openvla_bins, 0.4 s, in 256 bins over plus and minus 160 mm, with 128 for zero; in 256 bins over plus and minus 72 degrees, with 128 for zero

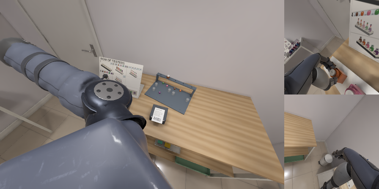R 469 379 -52, 0 63 77, 89 -36 29, 96, tips 15 -12 123, 21 106 124, 4 106 125, -13 107 122, -28 104 102. L -375 -2 791, -1 63 77, 84 42 -33, 20, tips 15 -29 124, 24 -65 125, 6 -63 125, -10 -42 56, -22 -41 51. Base. Head 63 51. Camera 725, 0 -63 -77

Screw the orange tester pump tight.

128 128 128 128 128 128 255 128 128 128 128 128 128 128 128 128 128 128 128 128 128 128 127 127 127 128 128 128 19 126 152 137 130 116 132 129 116 132 128 129 128 128 128 128 128 128 128 128 128
